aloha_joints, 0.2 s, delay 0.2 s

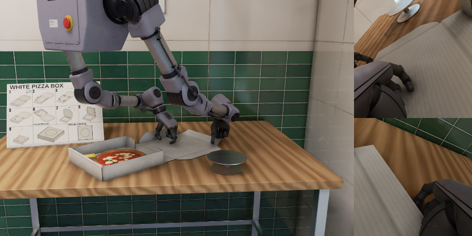R joints 27 4 46 -151 49 145, 584 -135 3, -14 9 -99, 92 38 -10, 33, tips 16 13 111, 24 79 112, 5 44 74, -11 40 66, -27 38 60. L joints 10 -6 71 -155 76 94, 434 33 6, -1 11 -99, -14 98 11, 33, tips 15 -14 111, 24 -81 111, 5 -43 74, -11 -40 66, -27 -38 60. Torso joints 567. Base. Camera -685 -1024 506, 73 64 -24, 66 -75 0
[0.172, -0.111, 1.234, -2.707, 1.333, 1.639, 0.35, 0.015, -0.014, 0.111, 0.024, -0.081, 0.111, 0.005, -0.043, 0.074, -0.011, -0.040, 0.066, -0.027, -0.038, 0.060, 0.468, 0.068, 0.801, -2.640, 0.859, 2.537, 0.35, 0.016, 0.013, 0.111, 0.024, 0.079, 0.112, 0.005, 0.044, 0.074, -0.011, 0.040, 0.066, -0.027, 0.038, 0.060, 0.567, 0.000, 0.000, 0.000]

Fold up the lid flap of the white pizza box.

[0.154, -0.118, 1.227, -2.745, 1.322, 1.632, 0.41, 0.015, -0.014, 0.111, 0.025, -0.091, 0.116, 0.005, -0.044, 0.075, -0.011, -0.040, 0.067, -0.027, -0.037, 0.060, 0.402, 0.073, 0.960, -2.671, 0.946, 2.597, 0.35, 0.015, 0.013, 0.112, 0.024, 0.080, 0.112, 0.005, 0.044, 0.074, -0.011, 0.040, 0.066, -0.027, 0.037, 0.059, 0.567, 0.000, 0.000, 0.000]
